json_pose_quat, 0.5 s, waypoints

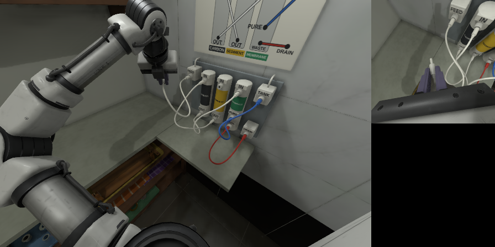R 729 -102 347, 52 -17 -84, -31 -95 1, 12. Base. Head -19 41. Camera 250 -27 554, 72 -24 -66, -32 -95 0
{"arm": {"position": [0.729, -0.102, 0.347], "rotation": [0.048, 0.947, -0.148, 0.280], "gripper": 0.012}, "base": [0.000, 0.000, 0.000], "head": [-0.324, 0.716]}

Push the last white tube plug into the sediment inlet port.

{"arm": {"position": [0.688, -0.234, 0.309], "rotation": [0.169, 0.834, -0.408, 0.331], "gripper": 0.000}, "head": [-0.326, 0.717]}
